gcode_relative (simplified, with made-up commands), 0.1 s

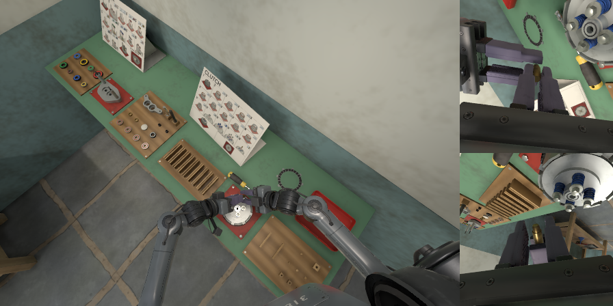R 317 -133 937, 46 51 -73, -89 25 -38, 26. L 319 -104 950, 2 -82 -58, 46 52 -72, 12. Base. Head -23 69. Camera 211 -22 1788, 33 -14 -93, -39 -92 0

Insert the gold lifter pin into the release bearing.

T1 G91 G1 X-2.0 Y-2.3 Z3.9
T2 G91 G1 X0.5 Y3.0 Z2.6 A0.0 B0.0 C0.0 S0.2
